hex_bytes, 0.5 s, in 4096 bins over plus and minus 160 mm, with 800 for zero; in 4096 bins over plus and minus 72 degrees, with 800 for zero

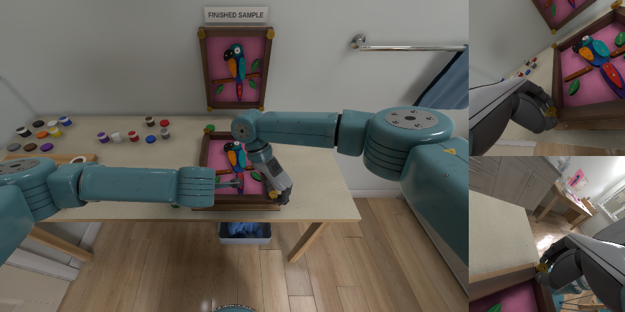R 113 490 286, 0 100 0, 65 0 -76, 18, tips 15 29 124, 24 63 125, 6 63 125. L -107 490 285, 0 100 0, 50 0 -86, 19, tips 15 -30 124, 24 -64 125, 6 -63 125. Base. Head 0 49. Camera 553, 0 75 66, 100 0 0

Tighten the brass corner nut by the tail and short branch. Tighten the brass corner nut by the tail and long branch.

80C8027FF805806C92F9A7FE8187F37FC7EE7F17F57E37EC8088068067F97FDC98FC98047AA7E47F983B7EC7FD8297EC800800800800800
